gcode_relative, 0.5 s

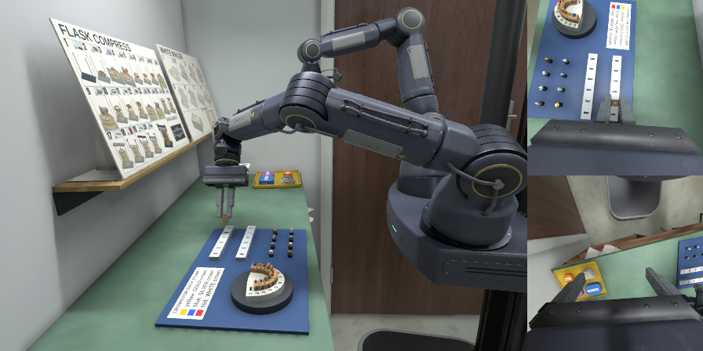R 410 -205 258, 0 0 -100, 0 100 0, 110. L 601 140 74, -5 50 -87, 99 10 0, 14. Camera 325 804 368, 24 -93 -27, -97 -23 -5

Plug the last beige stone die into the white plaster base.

T1 G91 G1 X-0.3 Y0.3 Z0.2
T2 G91 G1 X-43.8 Y81.5 Z24.5 A0.0 B0.0 C-28.4 S0.0
